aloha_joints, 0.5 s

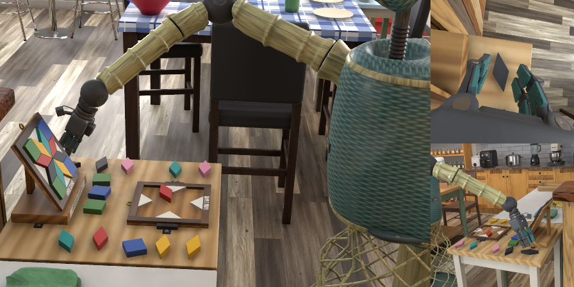R joints 114 19 34 74 104 38 58, 1013 -193 69, 45 -5 -89, -13 -99 -1, 53. Torso joints 597. Camera 441 1729 1021, 4 -90 -42, -100 -6 3
[1.989, 0.328, 0.601, 1.298, 1.817, 0.657, 1.009, 0.47, 0.597]

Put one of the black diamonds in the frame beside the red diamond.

[1.941, 0.314, 0.606, 1.245, 1.813, 0.646, 0.986, 0.47, 0.597]
